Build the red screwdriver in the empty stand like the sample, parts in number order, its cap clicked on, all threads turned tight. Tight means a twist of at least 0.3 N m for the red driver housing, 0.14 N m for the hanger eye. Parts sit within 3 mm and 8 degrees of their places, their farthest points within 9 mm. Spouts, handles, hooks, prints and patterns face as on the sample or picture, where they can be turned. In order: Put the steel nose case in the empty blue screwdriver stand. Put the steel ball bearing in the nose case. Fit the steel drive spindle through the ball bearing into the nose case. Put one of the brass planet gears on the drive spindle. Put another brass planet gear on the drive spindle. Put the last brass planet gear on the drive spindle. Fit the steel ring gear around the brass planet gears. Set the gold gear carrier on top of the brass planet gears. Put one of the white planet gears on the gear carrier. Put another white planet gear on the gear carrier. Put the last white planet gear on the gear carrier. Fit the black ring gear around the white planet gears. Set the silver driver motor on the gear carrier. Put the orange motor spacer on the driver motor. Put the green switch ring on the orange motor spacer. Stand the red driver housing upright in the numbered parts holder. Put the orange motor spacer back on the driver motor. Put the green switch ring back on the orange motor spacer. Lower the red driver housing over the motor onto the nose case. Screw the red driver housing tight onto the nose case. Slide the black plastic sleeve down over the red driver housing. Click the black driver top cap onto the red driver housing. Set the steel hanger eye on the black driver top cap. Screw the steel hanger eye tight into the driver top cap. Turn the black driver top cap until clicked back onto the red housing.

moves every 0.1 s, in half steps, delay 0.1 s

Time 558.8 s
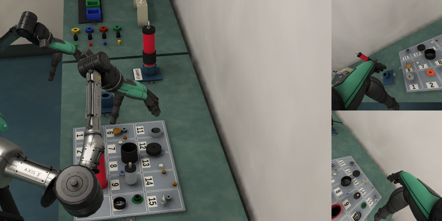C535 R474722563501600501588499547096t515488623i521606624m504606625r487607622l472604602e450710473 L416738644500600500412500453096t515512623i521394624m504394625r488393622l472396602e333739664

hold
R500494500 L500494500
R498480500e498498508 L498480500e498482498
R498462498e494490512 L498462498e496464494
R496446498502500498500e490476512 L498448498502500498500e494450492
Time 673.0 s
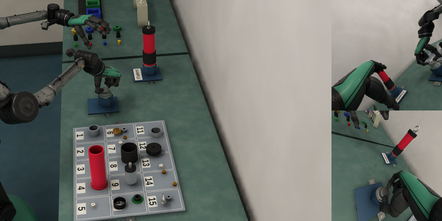C535 R442781685496600504563500578014t518526608i517565608m507545562r490543556l478542551e387735590 L428759745564570469436571530096t515512623i521394624m504394625r488393622l472396602e319729720

Rt500505498i501495498
Rt500499500i501500500r500500501
Ri500502500r500500501
Rt500498500i500503500
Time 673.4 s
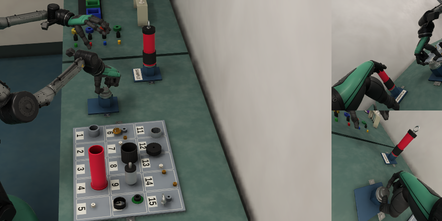C535 R442781685496600504563499578014t518526608i518565608m507545562r490543556l478542550e387735590 L428759745564570469436571530096t515512623i521394624m504394625r488393622l472396602e319729720

Rt499497500i499503500
Rt499494500i499506500m500499502r500499501l500499501
Rt499496499m500499506r500498503l500499503
Ri499504499r500497504l500499503
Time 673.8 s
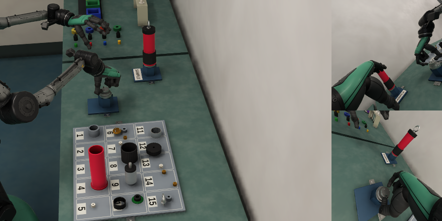C535 R442781685496600504563499578022t517521607i517571608m507544564r490542557l478541551e387735590 L428759745564570469436571530096t515512623i521394624m504394625r488393622l472396602e319729720

Rm500500506r500499506l501498505
Rt500501500m500500506l501500504
Rr500500504
Rm500500503l500500502
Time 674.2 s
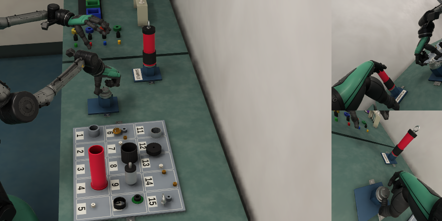C535 R442781685496600504563499578023t517520607i517573607m507544572r490540563l478540557e387735590 L428759745564570469436571530096t515512623i521394624m504394625r488393622l472396602e319728720

Rr500500502
hold
R500496500t500503499i500498500l501499502
R500478498t500505500i500495501
R504460490500502500500
R514460459498512500500i500495500
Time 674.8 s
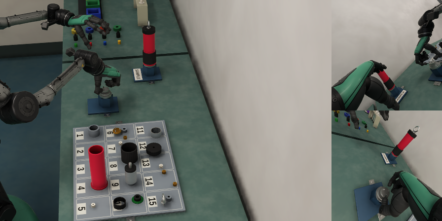C535 R442779685496600504563499578019t517523606i517571608m507544574r490540566l479539559e387735589 L428759745564570469436571530096t515512623i521394624m504394625r488393622l472396602e319729720

R529474425496524500500
R538494401496530498500t500502500i500498500
R540510394498530498500t500501500
R540520392496530498500t500502498i501495498m500500499r500500499l500500499
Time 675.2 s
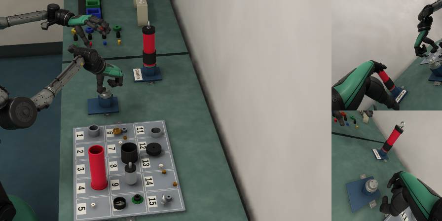C535 R447774672497600503573500568014t517526607i517566608m507544574r490540566l479539560e387736581 L428759745564570469436571530096t515512623i521394624m504394625r488393622l472396602e319728720

R540524394496532498500t501500500i500499500m499500500r499500500l500501500
R538528399496532498500t501501500i500501500l500501500
R536534401498530498500m500500501r500500501l500500501
R537542407498528498500
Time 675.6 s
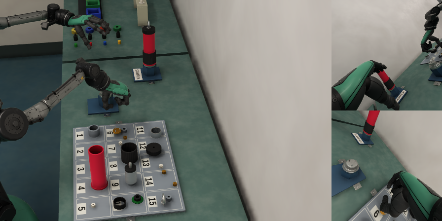C535 R456779650499600501586500550011t518528606i518565608m506544574r490540566l479540559e383736569 L428759745564570469436571530096t515512623i521394624m504394625r488393622l472396602e319728720

R533550417498526498500
R522550443498518498500
R509542472
R502526492498502500500
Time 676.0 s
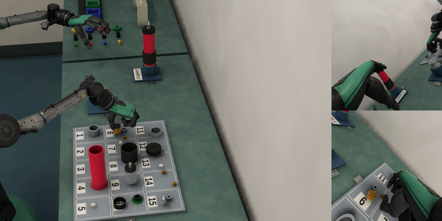C535 R462788633500600500594500535011t518529606i518566608m506544574r490540566l479539560e379737563 L428759745564571469436571530096t515512623i521394624m504394625r488393622l472396602e319728720

hold
hold
R500498500
hold
hold
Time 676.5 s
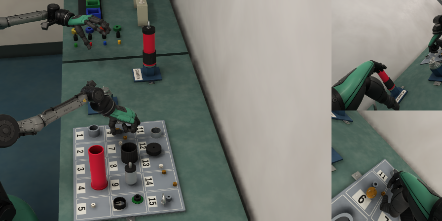C535 R462791632500600500594500534011t518529606i518566608m506544574r490540566l479539560e379737563 L428759745564571469436571530096t515512623i521394624m504394625r488393622l472396602e319728720

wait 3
R500512500
R502524500
R502528502
R500524500
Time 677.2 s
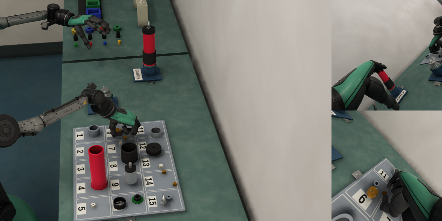C535 R463795632500600500594500534011t518529606i518566608m506544574r490540566l479539560e379737564 L428759745564571469436571530096t515512623i521394624m504394625r488393622l472396602e319728720

R500514500
R500506500502500500500
R500500500
hold
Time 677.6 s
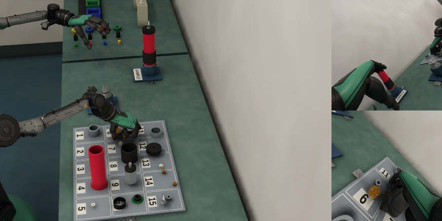C535 R463797632500600500594500534011t518529606i518566608m506544574r490540566l479539560e378738565 L428759745564570469436571530096t515512623i521394624m504394625r488393622l472396602e319729720

Rt500503500i500497500
Rt500505500i501495500
hold
Ri501495500
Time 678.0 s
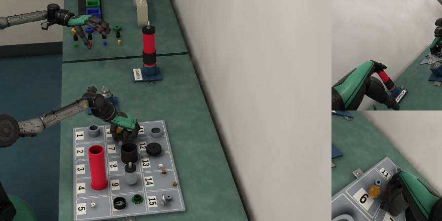C535 R463797632500600500594500534006t518532606i518562608m506544574r490540566l479539560e378738565 L428759745564571469436571530096t515512623i521394624m504394625r488393622l472396602e319728720

Ri500495500
Rt500501500i500495500
Rt499502500i500495500
Rt500499500i500499500
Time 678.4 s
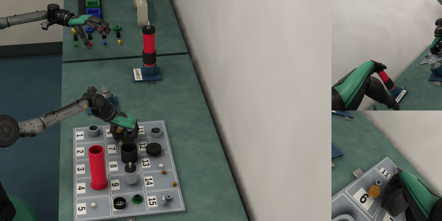C535 R463797632500600500594500534002t518534607i518557608m506544574r490540566l479539560e378738565 L428759745564570469436571530096t515512623i521394624m504394625r488393622l472396602e319728720

Rt500501499i500498499m500500498r500500498l500500498
Rm500500497r500500497
Rt500503499i500497499m500500497r500500497l501500497
Rm500500497r500500497
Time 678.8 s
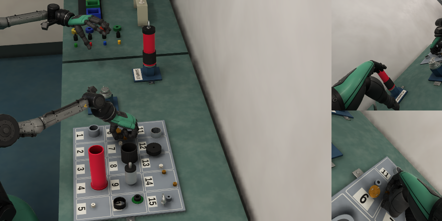C535 R463797632500600500594500534001t518534606i518557608m507544572r490540564l479539558e378738565 L428759745564571469436571530096t515512623i521394624m504394625r488393622l472396602e319728720

Rm500500497l500501498
Ri501497498r500501498l500501498
hold
R500496502
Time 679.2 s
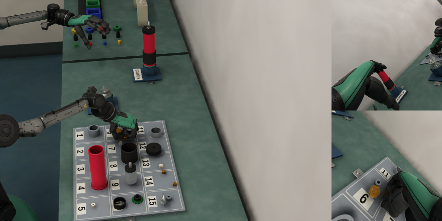C535 R463797632500600500594500534001t517534607i519556608m507544569r490541561l479540555e378738565 L428759745564570469436571530096t515512623i521394624m504394625r488393622l472396602e319728720

R498480506500498500500
R495460518500496500500
R484444545500490500500
R475438573500484500500
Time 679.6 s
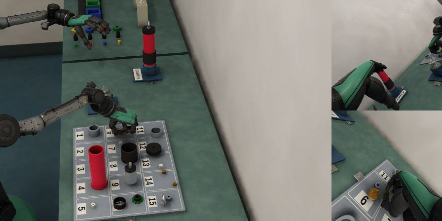C535 R462792635500600500593500536001t517534607i519556608m507544569r490541561l479540555e379737565 L428759745564571469436571530096t515512623i521394624m504394625r488393622l472396602e319729720

R469440591500480500500
R466448597500480500500
R464454599500480500500e522496549
R464458601500478500500
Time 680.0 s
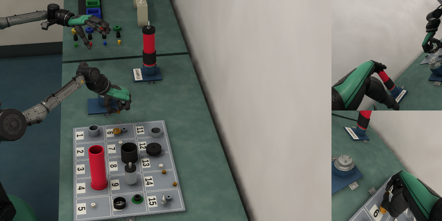C535 R455781653500600500588500548001t517534607i519556608m507544569r490541561l479540555e382737571 L428759745564571469436571530096t515512623i521394624m504394625r488393622l472396602e319728720

R464460603500476500500
R464466601502478502500
R466476601502478502500
R467490593502480500500
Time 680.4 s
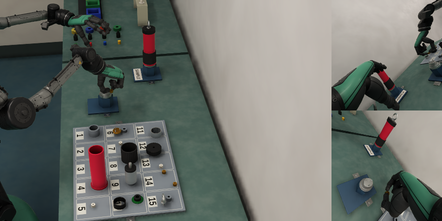C535 R448773674500600500579500561001t517534607i519556608m507544569r490541561l479540555e386736584 L428759745564571469436571530096t515512623i521394624m504394625r488393622l472396602e319728720

R476510567500486500500
R487526534500492500500
R496522510t501503498i500498499
hold
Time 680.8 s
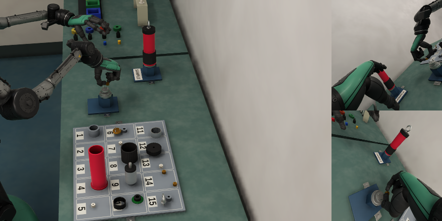C535 R444776686499600500573500568001t517534607i519556608m507544569r490541561l479540555e387735594 L428759745564570469436571530096t515512623i521394624m504394625r488393622l472396602e319728720

R500500498
hold
hold
hold
hold
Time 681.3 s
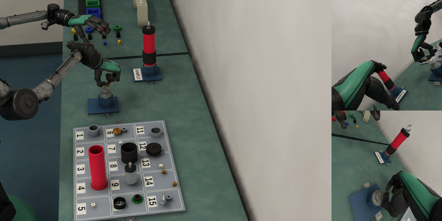C535 R444776686500600500573500568001t518534606i519557608m507544569r490541561l479540555e386735594 L428759745564570469436571530096t515512623i521394624m504394625r488393622l472396602e319728720

hold
R498498500500500496500
R498498500498500492500
R498500500498500490500
R498500500498500490500
R498502500498500492500
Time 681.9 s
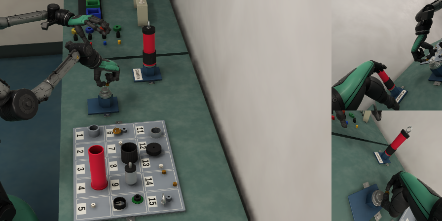C535 R444776686504600499573497568001t518534606i519557608m507544569r490541561l479540555e386735593 L428759745564570469436571530096t515512623i521394624m504394625r488393622l472396602e319728720

R500500500498500492500
R498500500498500490500
R498500500496500490500
R498500500496500490500
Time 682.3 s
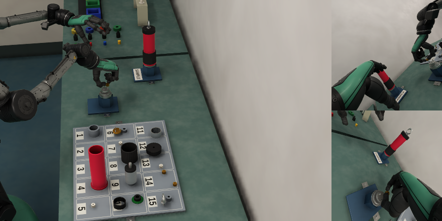C535 R444776686510599498573494568001t518534606i519557608m507544569r490541561l479540555e385736593 L428759745564571469436571530096t515512623i521394624m504394625r488393622l472396602e319728720

R500498500498500492500
hold
R500500500500500498500
R500500500
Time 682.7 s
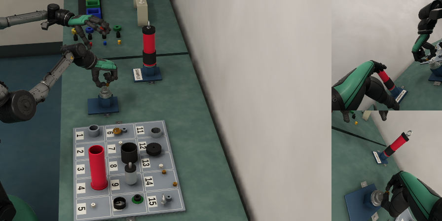C535 R444776686516599496572491568001t518534606i519557608m507544569r490541561l479540555e384736593 L428759745564570469436571530096t515512623i521394624m504394625r488393622l472396602e319728720

hold
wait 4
R500502500
R500504498
R500508498
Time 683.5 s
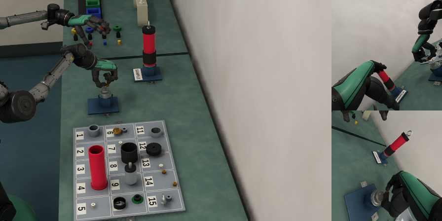C535 R444776686516599496572491568001t518534606i519557608m507544569r490541561l479540555e384736593 L428759745564571469436571530096t515512623i521394624m504394625r488393622l472396602e319728720

R500510500
hold
R498502500
hold
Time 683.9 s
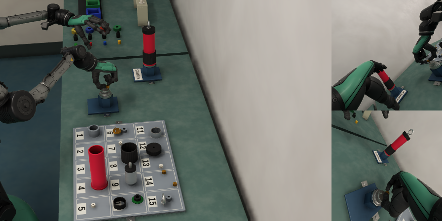C535 R444778686516599496572491568001t518534606i519557608m507544569r490541561l479540555e384737593 L428759745564571469436571530096t515512623i521394624m504394625r488393622l472396602e319728720

hold
Rt500502499i500497498
hold
hold
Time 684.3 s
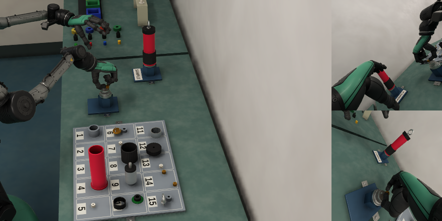C535 R444778686516599496572491568001t518534606i518556608m507544569r490541561l479540555e384737593 L428759745564571469436571530096t515512623i521394624m504394625r488393622l472396602e319728720

R500504500
R500506500
R500506500
hold
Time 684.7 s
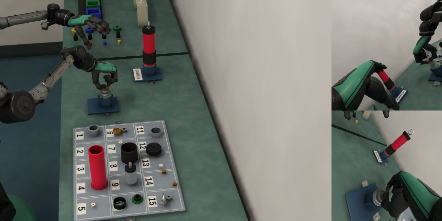C535 R444779686516599496572491568001t518534606i518557608m507544569r490541561l479540555e384737593 L428759745564570469436571530096t515512623i521394624m504394625r488393622l472396602e319728720

hold
R500500498
R500498498
hold
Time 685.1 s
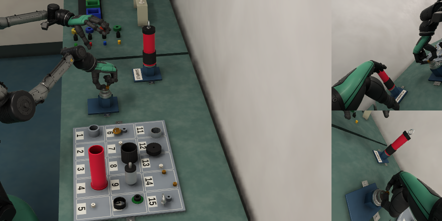C535 R444779686516599496572491568001t518534606i518557608m507544569r490541561l479540555e384737593 L428759745564570469436571530096t515512623i521394624m504394625r488393622l472396602e319728720

R500498500
hold
hold
Rt500501500i500498500
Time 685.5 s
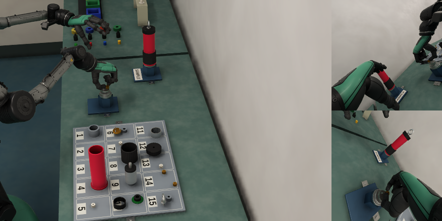C535 R444778686516599496572491568001t518534606i518557608m507544569r490541561l479540555e384737593 L428759745564570469436571530096t515512623i521394624m504394625r488393622l472396602e319728720

Rt500500499i500500501
Rt500499500i500501500
Rt500498500i500502499
Rt500496500i499506499m500500501r500500501l500500501
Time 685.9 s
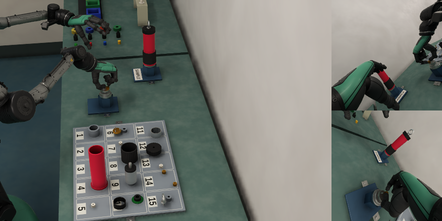C535 R444778686516599496572491568002t518533606i519557608m507544569r490541561l479540555e384737593 L428759745564570469436571530096t515512623i521394624m504394625r488393622l472396602e319728720

Ri499506500m500500502r500500502l500500502
Rm500500502
Rm500500502r500500502
Rt499499501l500499501
hold
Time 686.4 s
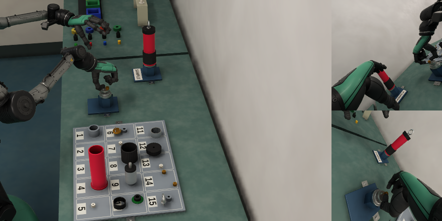C535 R444778686516599496572491568008t518531606i518563608m507544571r490541563l479540557e384737593 L428759745564571469436571530096t515512623i521394624m504394625r488393622l472396602e319728720

hold
R502480496t500496501i500502500m500500501
R506462488500502500500m500500502r500499501l501500501
R522458459502506502500t500498501
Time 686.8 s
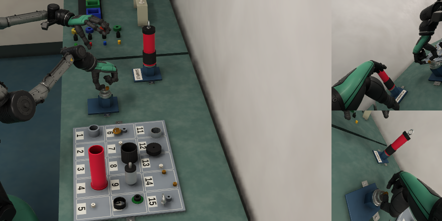C535 R444777686516599496572491568009t518529606i518564608m507544572r490541564l478539558e384737593 L428759745564570469436571530096t515512623i521394624m504394625r488393622l472396602e319728720

R537470429502510504500t500501500m500500502r500500502l500500501
R549486408502514504500l500500501
R550498402502514504500e508494434
R552508402504516504500e506492434
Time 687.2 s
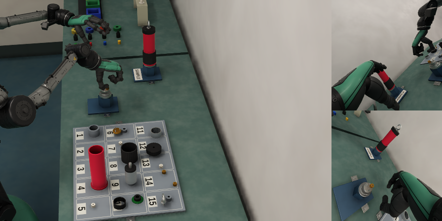C535 R450771673514599496577492563011t518528607i518565608m507543574r490540566l479539559e386736584 L428759745564570469436571530096t515512623i521394624m504394625r488393622l472396602e319728720

R552510402504516504500
R550514404502514504500
R550514404502514504500
R552514402502514504500
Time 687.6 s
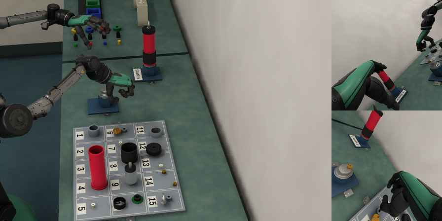C535 R461773653511599498583492555011t518528607i518565608m507543574r490540566l479539559e386734571 L428759745564570469436571530096t515512623i521394624m504394625r488393622l472396602e319728720

R552514402502516504500
R552512402502516504500
R550514402500516504500
R550514402500514504500
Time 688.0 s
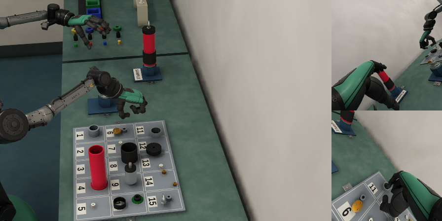C535 R471776633507600499589494545011t518528607i518565608m507543574r490540566l479539559e386732562 L428759745564570469436571530096t515512623i521394624m504394625r488393622l472396602e319728720

R550516404502514504500
R550514404502514504500
R552514402502514504500
R550516404500516504500
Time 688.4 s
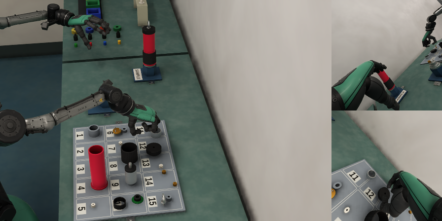C535 R482779613504600499593496536011t518528607i518565608m507543574r490540566l479539559e387728556 L428759745564570469436571530096t515512623i521394624m504394625r488393622l472396602e319728720

R551522406500516504500
R545532414500514502500
R541538422500512502500
R526542449
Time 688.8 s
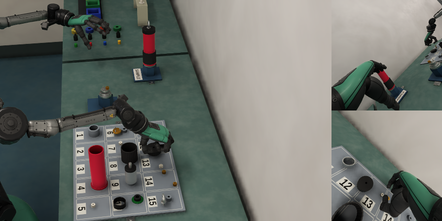C535 R492784594501600500597499526011t518528607i518565608m507543574r490540566l479539559e391725554 L428759745564571469436571530096t515512623i521394624m504394625r488393622l472396602e319728720

R513538473500504500500
R502524492
hold
hold
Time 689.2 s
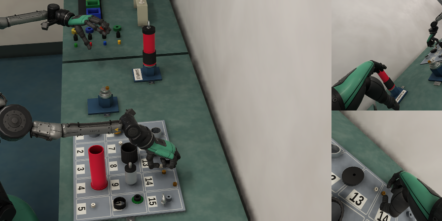C535 R495792587500600500597500523011t518528607i518565608m507543574r490540566l479539559e393725557 L428759745564571469436571530096t515512623i521394624m504394625r488393622l472396602e319728720

hold
R500500502
hold
hold
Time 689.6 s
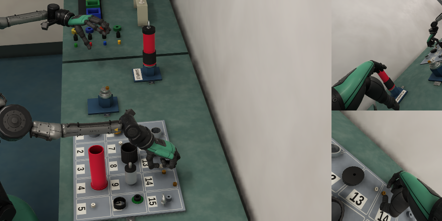C535 R495792587500600500597500523011t518528607i518565608m507543574r490540566l479539559e393725557 L428759745564571469436571530096t515512623i521394624m504394625r488393622l472396602e319728720

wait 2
R504512500
R508524500
R506530500
R502524498
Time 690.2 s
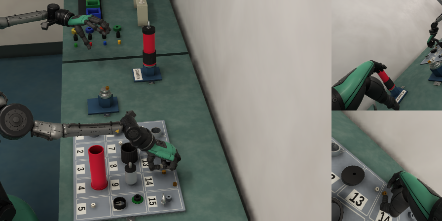C535 R496794587500600500597500523011t518528607i518565608m507543574r490540566l479539559e394725559 L428759745564570469436571530096t515512623i521394624m504394625r488393622l472396602e319728720

R500514498
R500504500
hold
hold
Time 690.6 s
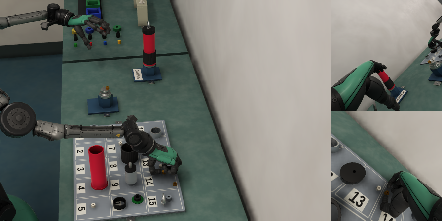C535 R496797587500600500597500523011t518528607i518565608m507543574r490540566l479539559e394725560 L428759745564571469436571530096t515512623i521394624m504394625r488393622l472396602e319728720

Rt500502500i500497500
Rt500505500i501495500
Ri501495500
Ri501495500
Rt500502500i500495500
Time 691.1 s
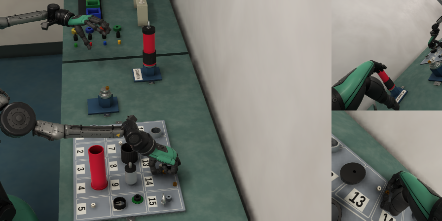C535 R496797587500600500597500523004t518533607i519560608m507543574r490540566l479539559e394725561 L428759745564571469436571530096t515512623i521394624m504394625r488393622l472396602e319728720

Ri500495500
Rt500502500i500494500
Rt500500498i500498498m500500499r500500499
Rt500501498m500500497r500500497l500500498
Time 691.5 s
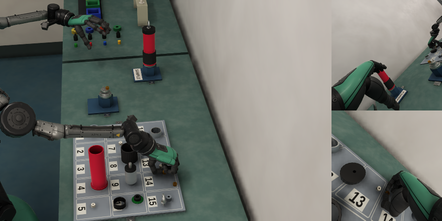C535 R496797587500600500597500523001t517533607i518556609m507543574r490540566l479539559e394725560 L428759745564570469436571530096t515512623i521394624m504394625r488393622l472396602e319728720

Rt501504498i501497498
Rt500504499m500500497r500500497l500500497
Rt500503499m500500497r500500497
hold
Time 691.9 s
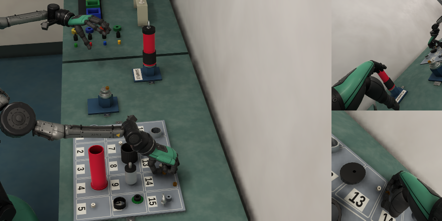C535 R496797587500600500597500523001t518534607i519556608m507544571r490540563l478539557e394725560 L428759745564571469436571530096t515512623i521394624m504394625r488393622l472396602e319728720

R498496500r499501499l500501499
R498478504500498500500
R494456510500494500500
R479438533500484502500
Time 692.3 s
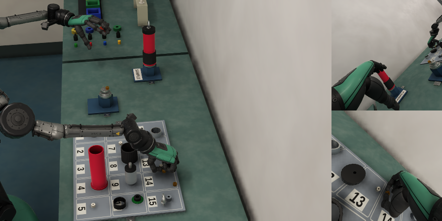C535 R496795588500600500597500524001t518534607i519556609m507544569r490541561l478540555e394725560 L428759745564571469436571530096t515512623i521394624m504394625r488393622l472396602e319728720

R464432557500474502500
R455444576502464500500
R451460582502460500500
R447476586500460502500
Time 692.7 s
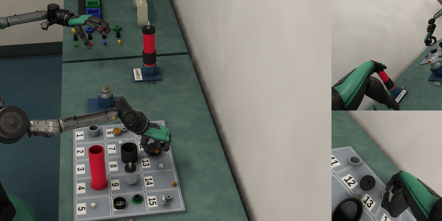C535 R489783599501600500591499542001t518534607i519556609m507544569r490541561l478540555e391724554 L428759745564570469436571530096t515512623i521394624m504394625r488393622l472396602e319728720

R447482586500460502500
R449484588502460502500
R449484586502458502500
R449484586500460502500
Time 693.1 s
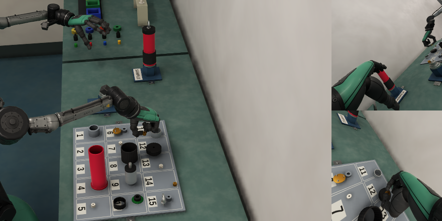C535 R479779617500600500576500566001t518534607i519556609m507544569r490541561l478540555e391725554 L428759745564571469436571530096t515512623i521394624m504394625r488393622l472396602e319728720

R449486586500460500500
R449486586502460500500
R449484584502460502500
R449484584502460502500
